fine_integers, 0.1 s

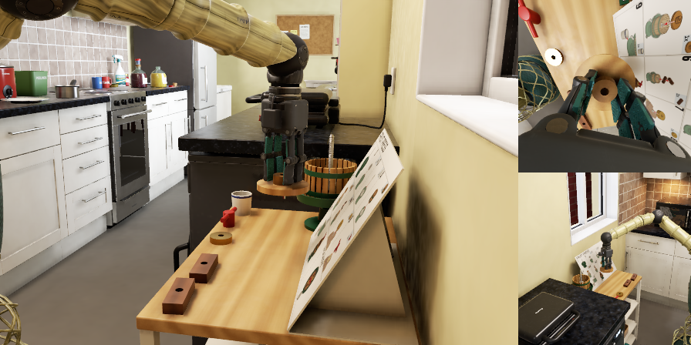R 814 -33 185, 0 -1 -100, 76 -65 0, 36. Camera 760 -982 400, 1 98 -22, 100 0 1
81420,-3290,18482,28482,13118,-99,3636

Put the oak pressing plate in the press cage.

83840,539,21459,28457,13104,-8,2809
